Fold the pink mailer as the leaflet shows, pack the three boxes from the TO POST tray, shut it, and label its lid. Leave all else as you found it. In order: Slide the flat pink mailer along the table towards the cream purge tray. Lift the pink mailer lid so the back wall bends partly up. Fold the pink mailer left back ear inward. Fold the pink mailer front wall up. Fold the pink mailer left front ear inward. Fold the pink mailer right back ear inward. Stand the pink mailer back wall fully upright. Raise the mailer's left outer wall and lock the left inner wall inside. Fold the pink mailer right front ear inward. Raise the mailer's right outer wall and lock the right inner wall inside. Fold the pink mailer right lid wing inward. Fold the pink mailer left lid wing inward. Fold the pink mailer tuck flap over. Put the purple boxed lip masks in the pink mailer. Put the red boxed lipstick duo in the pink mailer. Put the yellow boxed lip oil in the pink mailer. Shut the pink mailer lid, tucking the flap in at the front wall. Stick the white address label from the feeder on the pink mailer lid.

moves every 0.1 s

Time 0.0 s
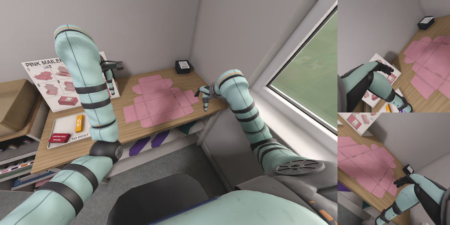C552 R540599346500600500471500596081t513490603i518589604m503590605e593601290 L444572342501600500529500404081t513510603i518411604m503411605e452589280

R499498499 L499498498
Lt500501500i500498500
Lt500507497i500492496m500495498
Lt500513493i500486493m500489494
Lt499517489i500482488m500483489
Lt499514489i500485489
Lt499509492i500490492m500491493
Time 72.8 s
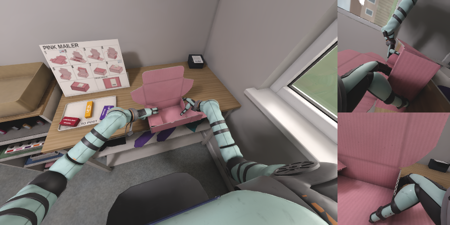C553 R523638364440580500483487598081t525489603i517588605m503584605e573619272 L478629341519586547414538465067t513500605i518420606m504421605e410605254

L504512503
L503507501i499502500
L501502500
hold
Li500502500
Rt492513504 Lt500497500i501501500m500503500
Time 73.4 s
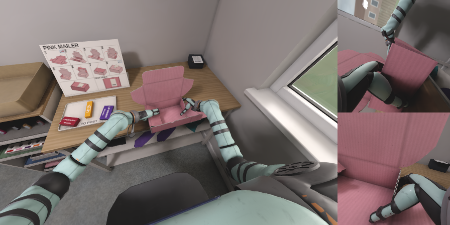C553 R523638364440580500483487598081t525489603i517588605m503584605e573619272 L480632342521585548415540466067t513501604i517420605m504421605e411606254

R498505498t492509503i501496501m500502500 L499500500500500502500t500495500i501500500m500505500
R498504498t491503501i501501500m500505499 L499500500499500504500t500498500m500505500
Rt492498499i501504498m500507498 L499500500498500504500i500502500m500501500
Rt491497499m500506499 L499500499498500504500t500493501i500506501m500502501
Rt486498499 L499500499498500505500t500492500m500502500
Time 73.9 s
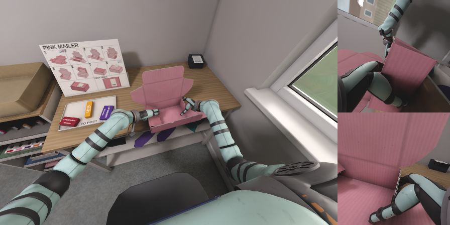C553 R523638364440580500482487598081t525488602i517591603m503591604e573619271 L479633342516587547413535466063t513498605i518421605m504424605e412605255

Rt483499499i501501499 L499500499498500505500i500506500m500503500
Rt482499499i501502499 L499499499499500504500t500495500
Rt481499499i501502499 L499499499499500504500t500495500i500505500m500503500
Rt481500499i502502498 L500499499498500505500t500494500i500506500m500503500
Rt488502500i501491503m500495501 L499499500498500505500m500503500
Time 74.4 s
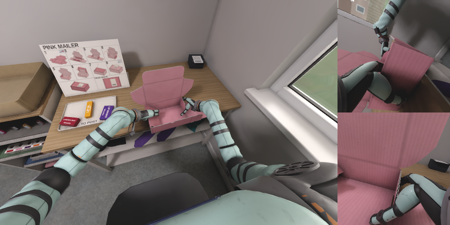C553 R523638364439580500483487598081t523487601i517591603m503592604e573619271 L479634342508590544410526465054t513493605i518425605m504427605e412604257

Rt491516503i500482504m500490501 L499499500498500504500t500494500i500506500m500503500
Rt492517504i500482504 L500499499498500504500t499493500i500507500m500504500
Rt491510503i501489503m500497501 L499499499499500505500t499491499i500507500m500504500
Rt490503501i501497501m500502500 L499499499499500504500t499489499i500507500m500504500
Rt489499499i501500500m500504499 L500499500498500504500t500488499i499507500m500504500
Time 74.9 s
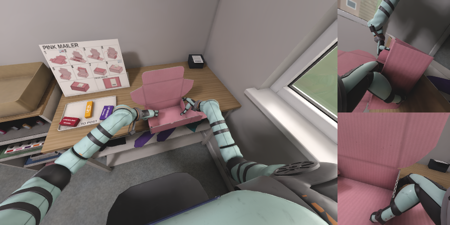C553 R523638364440580500483487598081t524490602i516582606m503584606e573619271 L478634341501591541408517464046t513489605i518430605m504432605e412602259

Rt489496498i501502499m500504499 L500498500498500505500t500487498i499509499m500505499
Rt489494498i501502500m500504500 L500498499499500505500t500485498i499509499m500505499
Rt489493498i501502500m500503500 L500498499499500504500t499484497i500509499m500506499
Rt489493498i501502500 L501498499498500504500t499483497i500509499m500505500
Rt489496499i501498500m500497500 L501497499498500503500t499483496i500509498m500505499
